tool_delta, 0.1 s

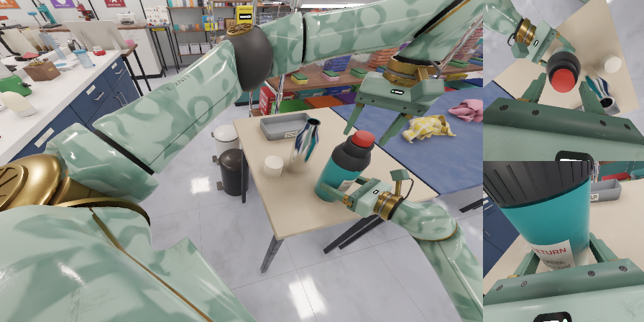R 289 403 304, -50 31 81, 85 0 53, 85. L 289 228 306, 0 100 -1, -84 0 55, 63. Base. Camera 468, 0 72 69, 100 0 0

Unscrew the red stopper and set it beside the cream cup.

R500500500500500500490 L501499504500500500500 B500500500
